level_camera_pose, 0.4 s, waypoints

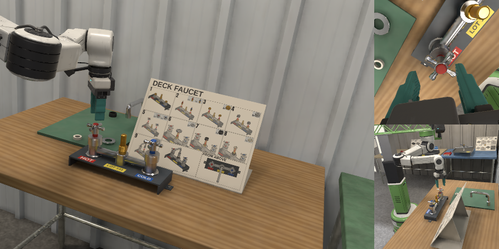R -226 426 1122, 1 100 1, 42 0 -91, 53. Base. Camera 606, 5 35 93, 99 -14 0
R443607530501600501542500409053 B500500500

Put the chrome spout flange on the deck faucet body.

R446611551500600500542500409063
